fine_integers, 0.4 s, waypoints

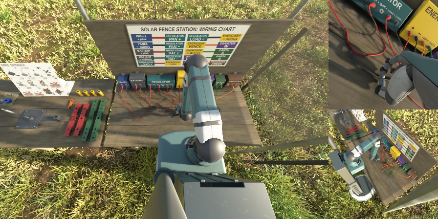R 413 60 0, 1 14 -99, 100 -8 0, 0, tips 19 37 106, 23 50 108, 6 45 63. Base. Head 0 64. Camera 2 173 896, 44 0 -90, 0 -100 0
41268,6018,-9,-22355,-20613,-1625,0,1873,3722,10620,2257,5044,10761,642,4486,6269,0,0,0,13,11159

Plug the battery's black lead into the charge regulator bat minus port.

37453,9301,9,-21131,-21802,-1552,0,1820,4463,10252,2037,4378,10297,643,4489,6259,-5,0,0,12,11157
